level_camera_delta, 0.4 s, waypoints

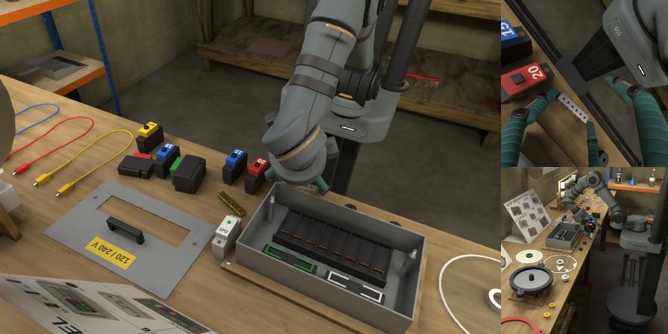R 131 527 582, 20 77 61, 24 -64 73, 105. Camera 1401, 2 66 75, 100 -3 0

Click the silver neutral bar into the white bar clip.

R500500500500500500485
